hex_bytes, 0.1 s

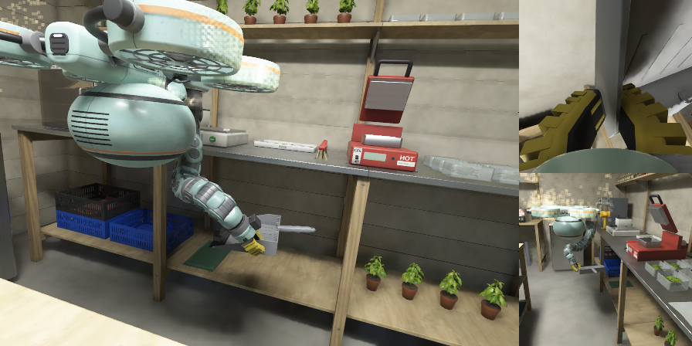R 30 384 738, 62 73 29, -9 -29 95, 3. Camera 1008, 2 20 98, 100 -8 0

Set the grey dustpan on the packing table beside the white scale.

7B78217A6800800800FE9
